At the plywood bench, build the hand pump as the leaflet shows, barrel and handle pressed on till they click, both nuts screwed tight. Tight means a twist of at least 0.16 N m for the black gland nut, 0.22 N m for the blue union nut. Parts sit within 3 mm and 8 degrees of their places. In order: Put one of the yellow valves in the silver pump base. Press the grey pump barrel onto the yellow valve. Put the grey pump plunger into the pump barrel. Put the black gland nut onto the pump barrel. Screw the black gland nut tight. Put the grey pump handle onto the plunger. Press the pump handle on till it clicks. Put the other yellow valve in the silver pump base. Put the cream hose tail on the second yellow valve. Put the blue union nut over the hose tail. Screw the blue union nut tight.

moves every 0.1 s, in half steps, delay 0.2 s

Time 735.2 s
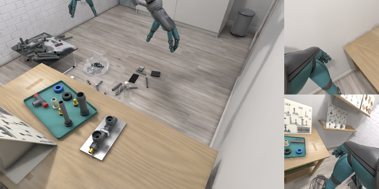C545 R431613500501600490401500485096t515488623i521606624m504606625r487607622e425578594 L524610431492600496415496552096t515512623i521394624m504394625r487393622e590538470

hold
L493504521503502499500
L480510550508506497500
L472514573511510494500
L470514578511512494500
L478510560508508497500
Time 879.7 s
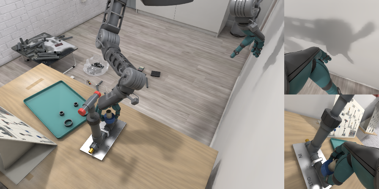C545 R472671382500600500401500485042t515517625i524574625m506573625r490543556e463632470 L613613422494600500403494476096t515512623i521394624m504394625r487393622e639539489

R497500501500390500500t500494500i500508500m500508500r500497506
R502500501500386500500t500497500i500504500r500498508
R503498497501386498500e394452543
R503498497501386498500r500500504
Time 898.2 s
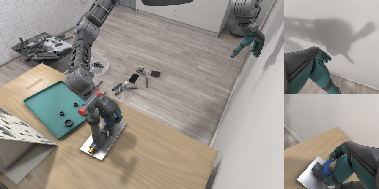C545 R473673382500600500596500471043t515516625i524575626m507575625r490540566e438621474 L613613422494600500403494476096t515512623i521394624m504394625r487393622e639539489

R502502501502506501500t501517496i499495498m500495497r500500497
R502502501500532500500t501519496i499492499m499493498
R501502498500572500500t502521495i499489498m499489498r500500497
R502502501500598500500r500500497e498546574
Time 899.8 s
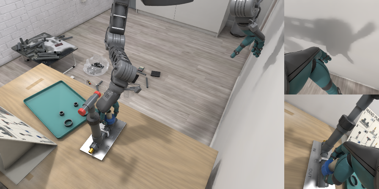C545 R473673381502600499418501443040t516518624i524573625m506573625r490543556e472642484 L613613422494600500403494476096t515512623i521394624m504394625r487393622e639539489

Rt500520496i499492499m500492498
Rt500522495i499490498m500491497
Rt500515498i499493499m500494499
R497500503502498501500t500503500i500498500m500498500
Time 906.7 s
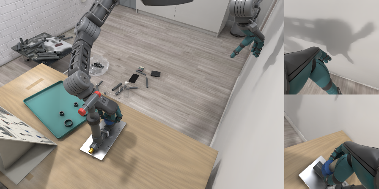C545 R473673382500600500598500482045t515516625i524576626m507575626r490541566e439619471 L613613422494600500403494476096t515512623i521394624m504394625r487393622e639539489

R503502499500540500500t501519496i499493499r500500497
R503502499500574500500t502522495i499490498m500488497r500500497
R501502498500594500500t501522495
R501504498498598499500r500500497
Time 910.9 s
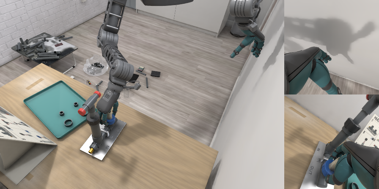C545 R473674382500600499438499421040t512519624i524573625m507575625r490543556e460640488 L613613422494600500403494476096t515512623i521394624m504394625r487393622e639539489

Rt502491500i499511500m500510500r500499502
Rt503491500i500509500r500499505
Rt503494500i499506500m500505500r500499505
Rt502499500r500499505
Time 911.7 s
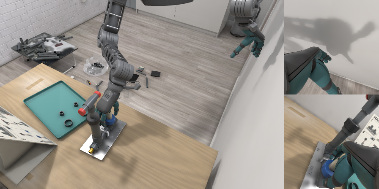C545 R473674382500600499438499422060t515509624i524584625m507584625r490541564e460640487 L613613422494600500403494476096t515512623i521394624m504394625r487393622e639539489

R499436502499500497500t500490500i500510500m499510500
R501416507497502497500
R514416517492504492500
R538430528486504483500i500502500
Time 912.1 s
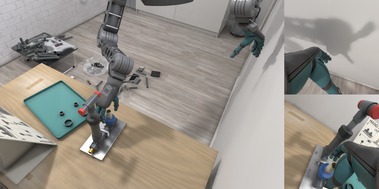C545 R473664382501600499437499422070t515504624i524590625m506590625r490541566e460640486 L613613422494600500403494476096t515512623i521394624m504394625r487393622e639539489

R558446532479506478500e517518530
R568456528476506474500e526518531
R573462519476506474500e534518528
R577466514476506474500
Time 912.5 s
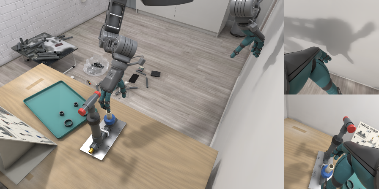C545 R482650387513598486434498425080t515499624i524594625m506594625r490541566e462642489 L613613423494600500403494476096t515512623i521394624m504394625r487393622e639539489

R578470513476506474500
R579470513476504474500e519510522
R575470514478504475500e503506517
R568472510480504476500e504504515
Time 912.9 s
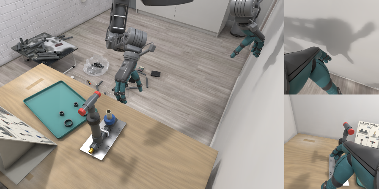C545 R499642389530590469431498428080t515499624i524594625m506594625r490541566e470645495 L613613422494600500403494476096t515512623i521394624m504394625r487393622e639539489

R557476510483502479500e498502510
R543480511488502484500e491500505
R525486507491500490500
R510492502
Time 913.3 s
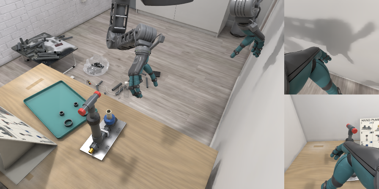C545 R513636391543579456429500430080t515499624i524594625m506594625r490541566e470646498 L613613422494600500403494476096t515512623i521394624m504394625r487393622e639539489

hold
R500500500
hold
hold
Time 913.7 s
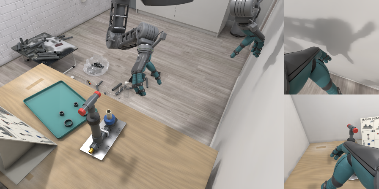C545 R515634392545576454429500430080t515499624i524594625m506594625r490541566e470646498 L613613422494600500403494476096t515512623i521394624m504394625r487393622e639539489

hold
hold
hold
hold
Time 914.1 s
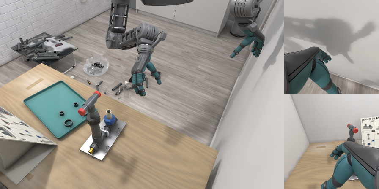C545 R515634392545576454429500430080t515499624i524594625m506594625r490541566e470646498 L613613422494600500403494476096t515512623i521394624m504394625r487393622e639539489

hold
hold
hold
hold
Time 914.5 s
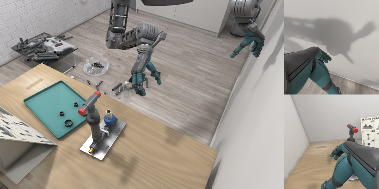C545 R515634392545576454429500430080t515499624i524594625m506594625r490541566e470646498 L613613422494600500403494476096t515512623i521394624m504394625r487393622e639539489

done
